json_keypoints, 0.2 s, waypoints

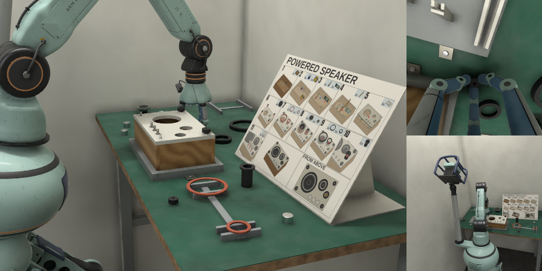R 439 96 17, 0 0 -100, 97 -26 0, 16, tips 0 -16 146, 15 8 146, -13 7 146. Base. Camera -30 -1246 481, 33 89 -32, 94 -34 0
{"arm": {"points": [439.3, 96.7, 136.5, 421.7, 101.1, 16.6, 456.3, 91.8, 16.5], "thumb": [0.0, -15.9, 145.7], "index": [14.8, 8.0, 146.0], "middle": [-13.3, 6.9, 145.9]}, "base": [0.0, 0.0, 0.000]}

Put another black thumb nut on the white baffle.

{"arm": {"points": [439.3, 96.7, 138.6, 428.9, 99.1, 18.6, 449.0, 93.7, 18.5], "thumb": [0.0, -3.7, 140.1], "index": [-1.3, -0.2, 136.9], "middle": [1.7, -0.9, 136.9]}, "base": [0.2, 0.0, 0.000]}
